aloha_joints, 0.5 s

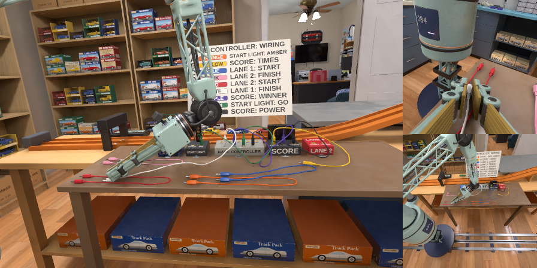R joints -38 65 108 12 70 2, 324 312 27, -80 -37 -47, -42 91 -1, 11. Torso joints 200. Base. Camera 708 -307 303, -17 95 -25, 99 16 -7
[-0.658, 1.127, 1.879, 0.213, 1.214, 0.039, 0.06, 0.200, 0.000, 0.000, 0.000]

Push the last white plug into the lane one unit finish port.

[-0.754, 1.019, 1.937, 0.110, 1.151, 0.227, 0.00, 0.200, 0.000, 0.000, 0.000]
